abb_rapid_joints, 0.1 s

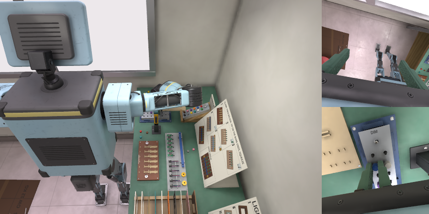R joints 83 80 -112 118 -113 58 -45, 289 -416 42, 0 0 -100, -100 1 0, 13. L joints -17 146 38 97 137 -83 36, 418 261 475, 0 0 -100, 0 -100 0, 110. Torso joints 512. Base. Camera -574 -401 1146, 63 -2 -77, -3 -100 0
T_ROB_R: MoveAbsJ [83.1,80.4,-112.4,117.9,-112.8,58.5,-45.0], vmax, fine, tool0;
T_ROB_R: g_MoveTo 12.9;
T_ROB_L: MoveAbsJ [-17.3,145.5,38.4,97.4,137.4,-82.7,35.9], vmax, fine, tool0;
T_ROB_L: g_MoveTo 110.0;
Set_torso [512.1];
Set_base [0.0,0.0,0.0];

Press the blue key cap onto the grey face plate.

T_ROB_R: g_MoveTo 27.9;
Set_base [0.1,0.0,0.0];
